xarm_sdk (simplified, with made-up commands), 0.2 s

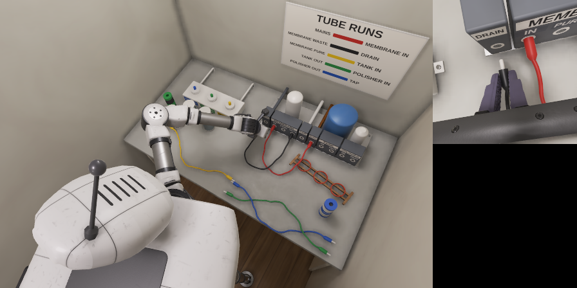R 758 -186 875, 45 -17 -88, -37 -93 0, 13. Base. Camera 105 -271 1993, 43 22 -87, 20 -97 -15
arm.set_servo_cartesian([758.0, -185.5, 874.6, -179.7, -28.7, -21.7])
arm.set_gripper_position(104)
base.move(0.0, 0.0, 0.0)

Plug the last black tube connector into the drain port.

arm.set_servo_cartesian([760.8, -185.9, 876.6, -179.7, -28.7, -21.6])
arm.set_gripper_position(0)
base.move(-0.1, 0.1, 0.0)
